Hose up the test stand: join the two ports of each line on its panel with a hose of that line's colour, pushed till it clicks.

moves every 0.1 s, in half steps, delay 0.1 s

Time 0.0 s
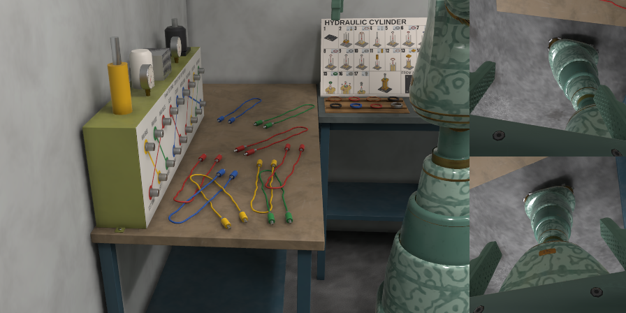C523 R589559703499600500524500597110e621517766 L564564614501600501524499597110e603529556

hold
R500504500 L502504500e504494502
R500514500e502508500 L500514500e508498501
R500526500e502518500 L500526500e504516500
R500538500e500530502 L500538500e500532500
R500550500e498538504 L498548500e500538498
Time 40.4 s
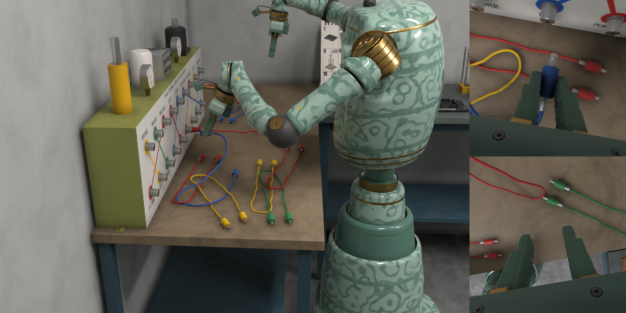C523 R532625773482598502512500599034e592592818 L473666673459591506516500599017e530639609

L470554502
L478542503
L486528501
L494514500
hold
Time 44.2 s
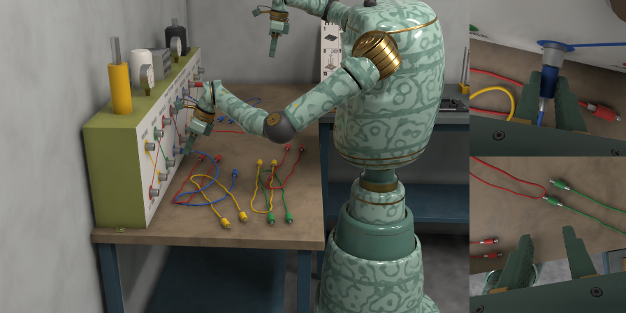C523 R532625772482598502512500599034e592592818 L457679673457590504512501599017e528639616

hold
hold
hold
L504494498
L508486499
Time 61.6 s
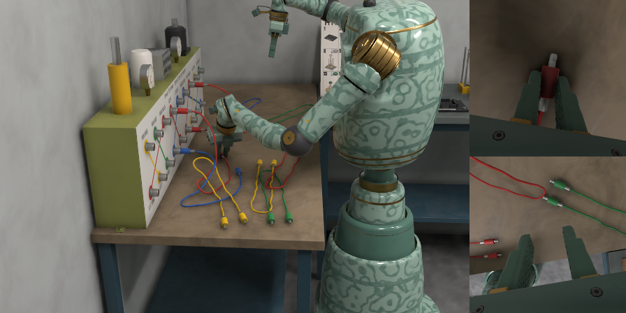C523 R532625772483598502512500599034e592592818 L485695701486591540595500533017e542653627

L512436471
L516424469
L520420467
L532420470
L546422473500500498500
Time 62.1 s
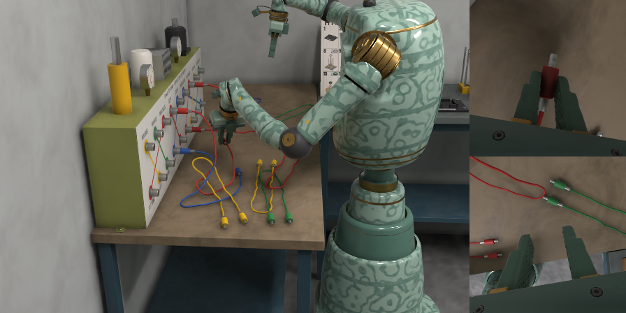C523 R532625772483598502512500599034e592592818 L488678694486591540595500533017e540652619

L561426482500494498500
L567434490500486498500e489486479
L536454502500470498500e488486499
L497476510500456498500e485486517
L471490514500450498500
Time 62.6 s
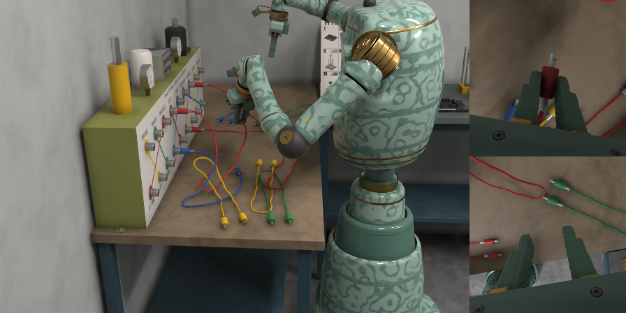C523 R532625772482598502512500599034e593592818 L501660690481591538590500544017e537648613

L459498515502448500500
L455500513502448500500
L457500513502448500500
L457500513502448502500
L457502513500448502500
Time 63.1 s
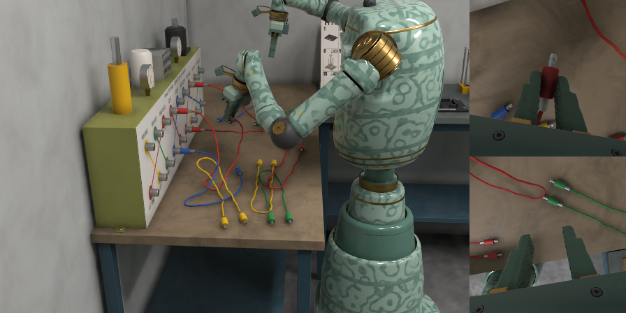C523 R532625772483598502512500599034e592592818 L490659694467591525558499582017e533645622

L455508513500448500500
L451516513502450500500
L453536511502464502500
L455550509500480502500
L462556505500492502500
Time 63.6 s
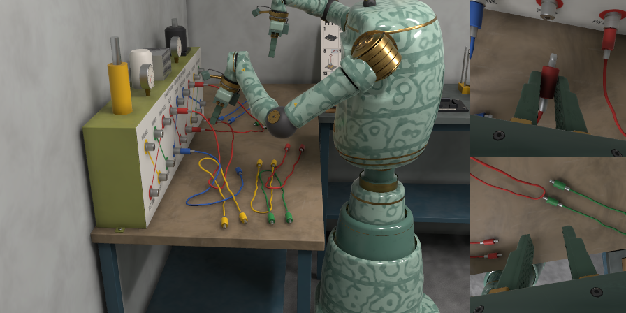C523 R532625773482598502512500599034e592592818 L478664697459591507516500599017e531641634

L468554504
L478544503
L486528501
L494514502
hold
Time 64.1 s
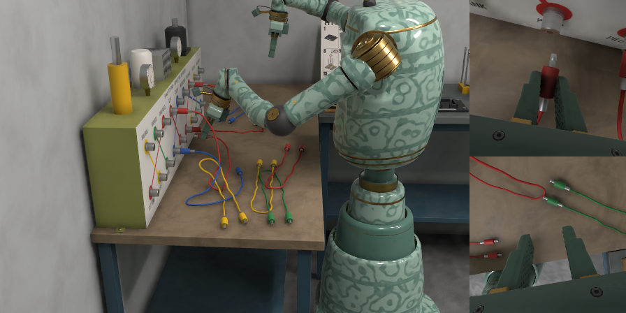C523 R532625772483598502512500599034e592592818 L470677698458591505512500599017e531640635

hold
hold
L492502495
L484506493500498500500
L479508491
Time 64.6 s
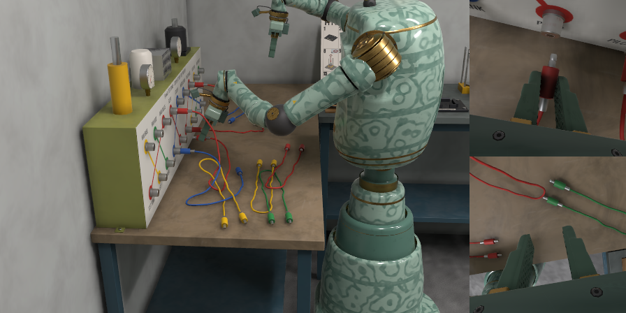C523 R532625772483598502512500599034e592592818 L468678698458591505512500599017e531640635

L478506493
L480502497
L482500501
L484498501
L488500501
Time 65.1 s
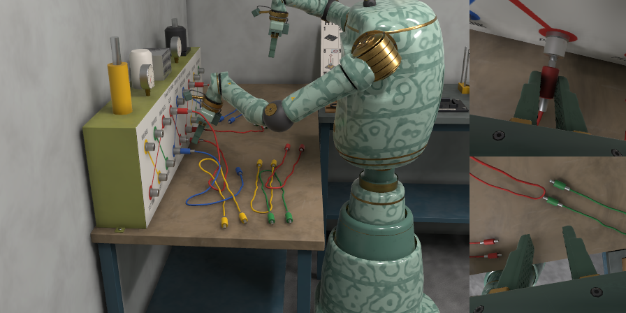C523 R532625772482598502512500599034e592592818 L463679697458591505512500599017e529637637

L490500501
hold
L494500500
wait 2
L492500499
L486500501
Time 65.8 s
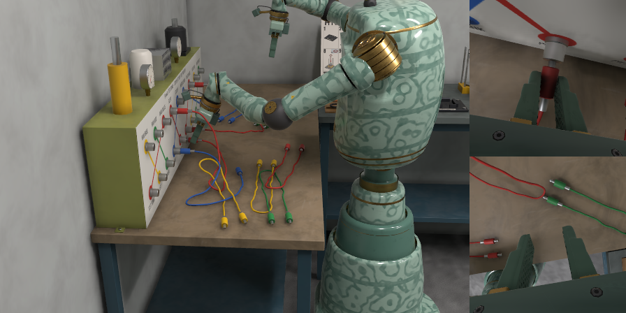C523 R532625772482598502512500599034e592592818 L462679697459591505512500599017e529636637

L480500503
L476500502
L472500502
L470500502
L476500502
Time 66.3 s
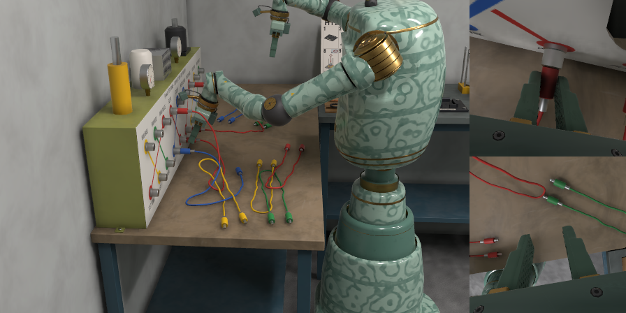C523 R533625772482598502512500599034e593592818 L460679697460592505512500599017e528634640

hold
L482500501
L488500501
L496500500
L500500500
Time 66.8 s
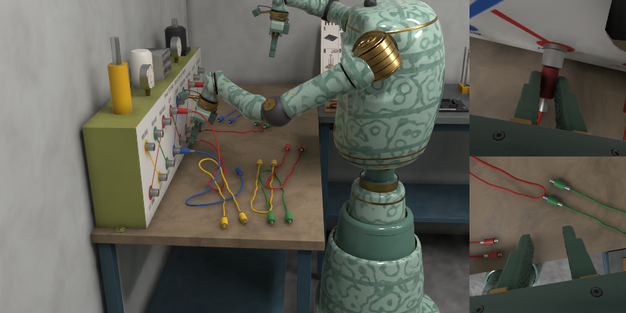C523 R532625772482598502512500599034e592592818 L460679697460592505512500599017e528635639

L500500500
L500500500
hold
hold
L500500500500500502517
hold
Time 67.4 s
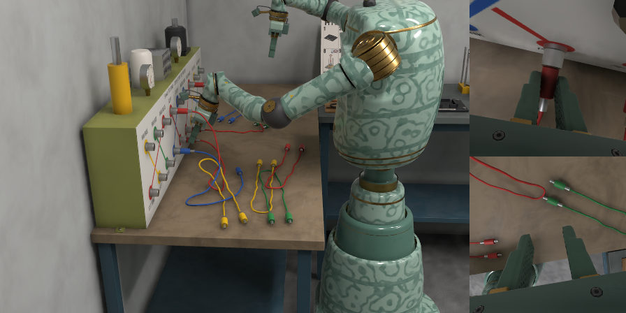C523 R532625772483598502512500599034e592592818 L460679697459591505512500599017e528636638

hold
hold
L504492500
L510482499
L518464497
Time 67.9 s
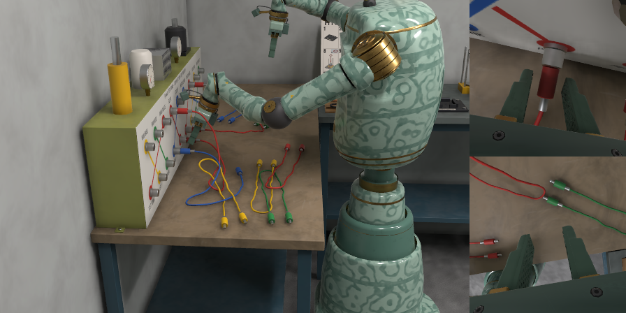C523 R532625772483598502512500599034e592592818 L461679697458591505512500599034e529636638

L526442496
L528420494500502500500e493492489
L523406492500504500500e486482493
L525410482500516498500e487488481
L538428465498536498500e493502453
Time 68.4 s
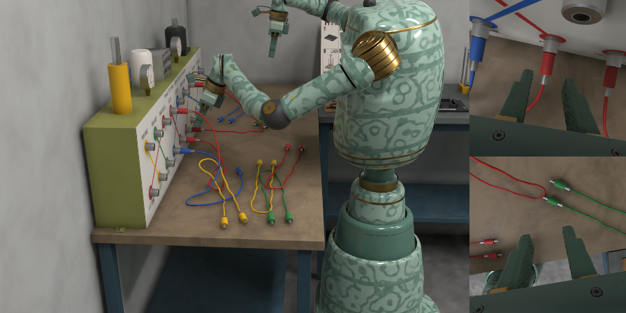C523 R532625772483598502512500599034e593592818 L466661696457590506514500599034e527635635

L548446449498548500500
L552460443498552500500
L552468445498554498500
L552470445498556498500
L554470445498556498500
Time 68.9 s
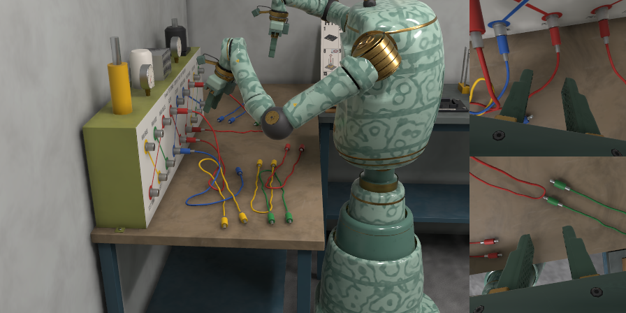C523 R532625772482598502512500599034e592592818 L478647684464590523553500585034e527637618

L554470445498554498500e509492432
L554470443498554498500e510490435
L556470444498554498500e510484435
L554482443498554498500e516488437
L552500445498552500500e526502444
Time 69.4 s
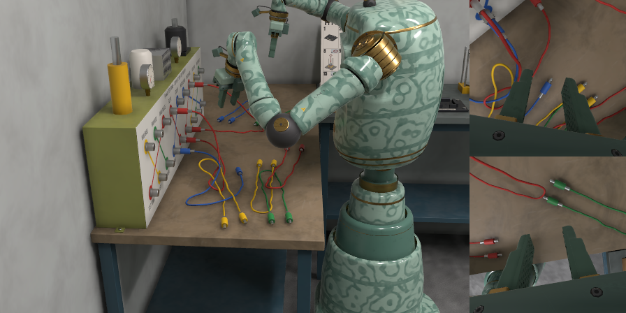C523 R532625772483598502512500599034e593592818 L493638669480590538588500547034e530635599

L541534459498540500500e538530465
L522576477498522498500e552564498
L507602492e565584524
L502608500e572586539
L500602500e573578547
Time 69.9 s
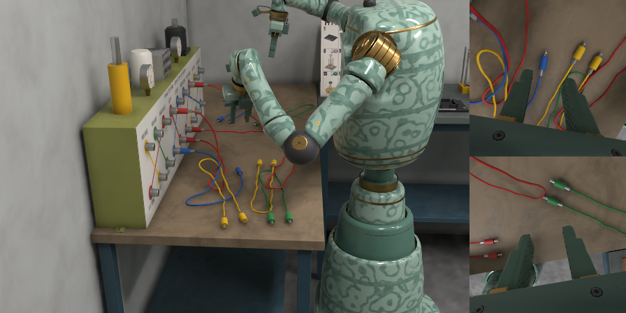C523 R532625772483598502512500599034e593592818 L501652660492591541598500519034e542647594

L500594498e569566549
L500576498
L500552500
L500526500
L500510500
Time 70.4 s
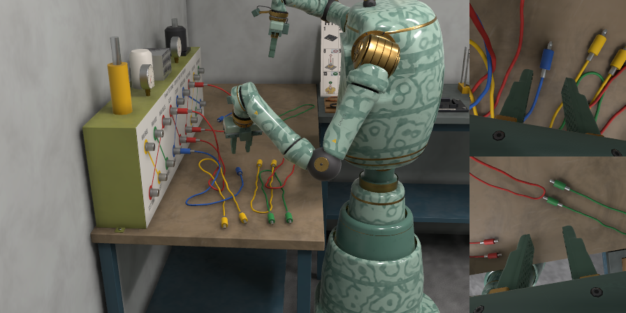C523 R532625772483598502512500599034e592592818 L501675660493591541598499519034e558662604

hold
hold
hold
L500508504
L497522510500502502500e514512525
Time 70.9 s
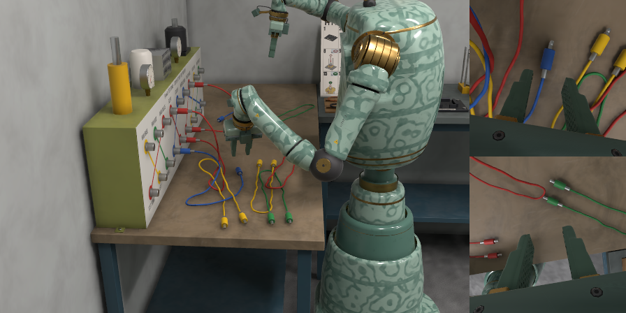C523 R532625772483598502512500599034e592592818 L501676660492591541598500520034e559663605

L497542520e523518540
L496558526500502500500e527518544
L496562524500502500500e526516538
L495556518e520512527
L497542510e515508515
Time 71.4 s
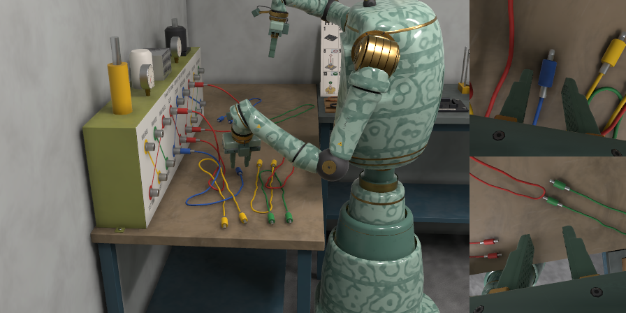C523 R532625772483598502512500599034e592592818 L500690666493591542598499517034e564667614

L500528506e509504509
L500514504
hold
hold
L500498498500500500466
hold
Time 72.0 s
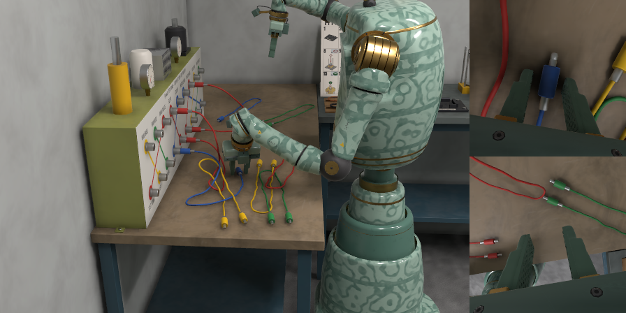C523 R532625772482598502512500599034e592592818 L500695667493591542598500518034e567668616

hold
L502500500
hold
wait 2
L500488498
L502474494
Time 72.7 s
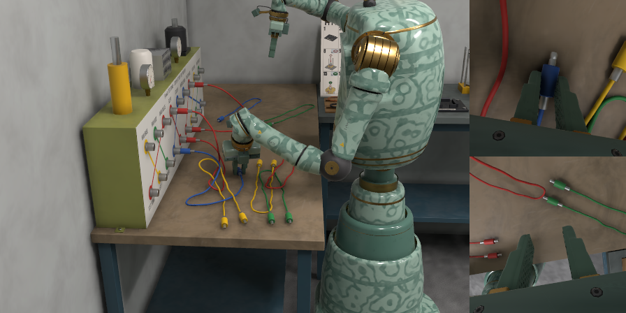C523 R532625772483598502512500599034e592592818 L500695667493591542598499518017e566668616

L503452490
L505434486
L511422485
L519418485
L537418486
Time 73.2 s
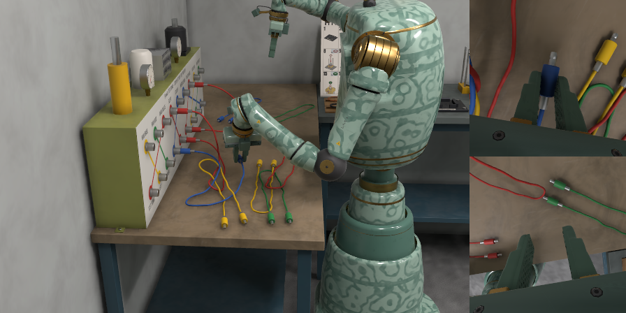C523 R532625772483598502512500599034e592592818 L501681664492591541598500518017e562665611

L553422490e467460418
L556426502502490498500e463452425
L543428517502476498500e453452453
L508438535502462498500e440456494
L471448548502454498500e430458525
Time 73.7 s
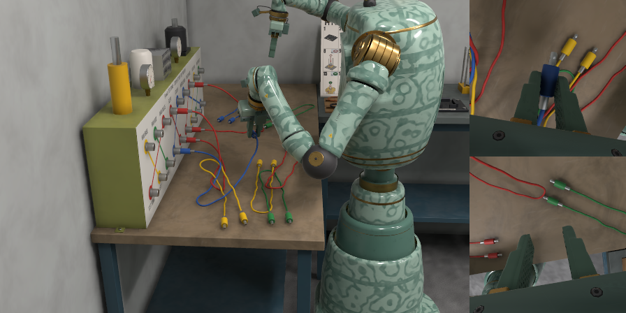C523 R532625772483598502512500599034e592592818 L512660663488591540596501527017e551655594

L452454555502450498500e429456543
L446458553502448500500e435456550
L444458550502448500500e440452554
L446458553502450500500
L446460553502450500500
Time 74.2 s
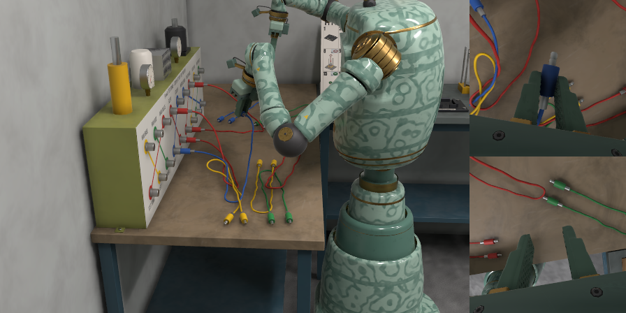C523 R532625772483598502512500599034e592592818 L500648677472591530573500568017e533642605

L446460551502448500500
L446460551502448502500e452422555
L444462550502450502500
L441476546502454500500
L437492542502460500500
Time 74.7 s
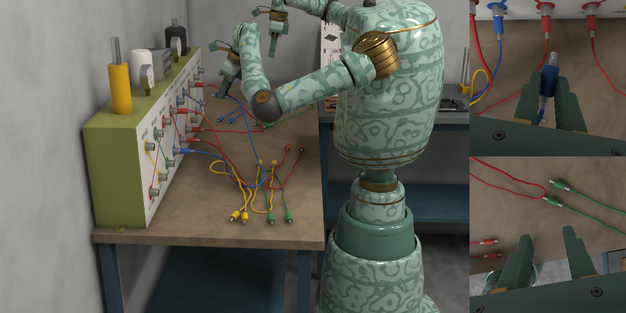C523 R532625772483598502512500599034e592592818 L485637691461591514533500594017e520623622

L440516530502474502500
L449532517502488502500
L463532508
L478524503500500502500
L490512501
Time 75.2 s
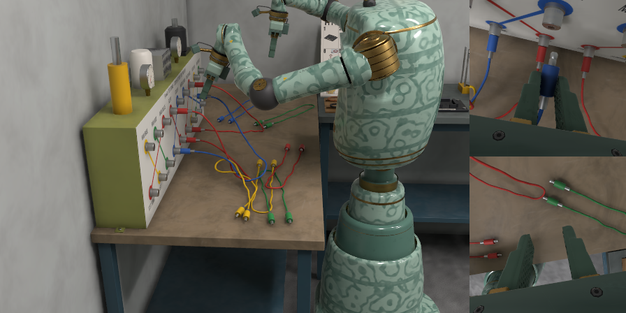C523 R532625772483598502512500599034e592592818 L471642698459591505512500599017e520620634

L498504500
hold
hold
L494502496
L486504493500498498500
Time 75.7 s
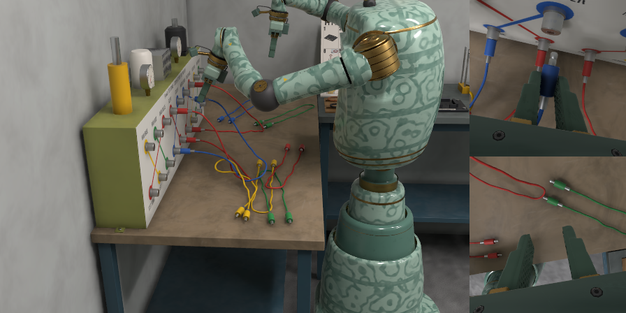C523 R532625772483598502512500599034e592592818 L469644698458591505512500599017e520621634

L480506493
L478504495500500498500
L480500499
L482498501
L486500501
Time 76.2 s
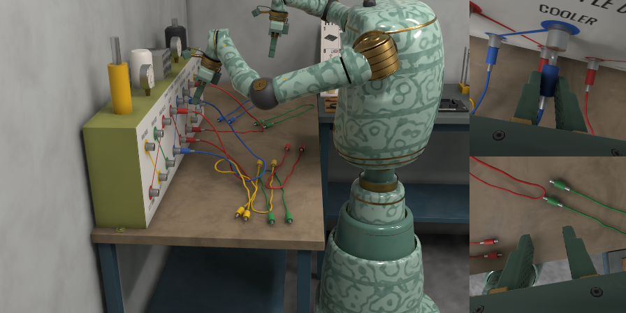C523 R532625772483598502512500599034e592592818 L464645697460592505512500599017e520620635

L488500501
hold
hold
hold
hold
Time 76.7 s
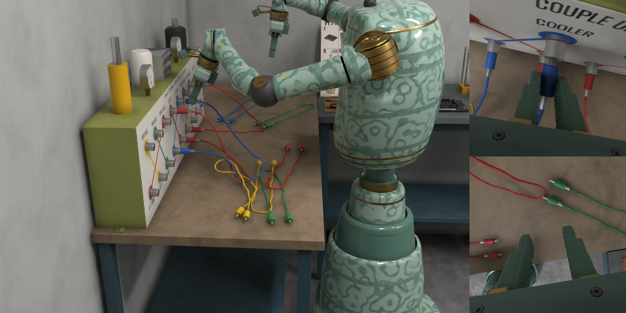C523 R532625772482598502512500599034e592592818 L462645697460592505512500599017e520618636

L492500499
L486500501
L482500501500500502500
L476500502
L472500502
